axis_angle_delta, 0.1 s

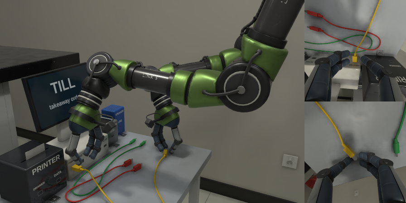R 443 40 17, 0 -6 -100, 96 -28 1, 18, tips 0 -18 145, 12 17 147, -12 17 147. L 567 303 85, 14 -4 -99, 5 100 -4, 25, tips 0 21 145, 12 -21 146, -12 -20 146. Base. Camera 98 821 461, 43 -84 -31, -89 -46 0

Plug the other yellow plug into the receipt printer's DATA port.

right position: 0.0 0.0 -0.1; gripper: 1.0; thumb: 0.0 0.4 0.0; index: 0.0 -0.5 0.0; middle: 0.0 -0.4 0.0
left position: 0.0 0.0 0.0; gripper: 2.5; thumb: 0.0 0.0 0.0; index: 0.0 0.1 0.0
base: 0.0 0.0 0.0
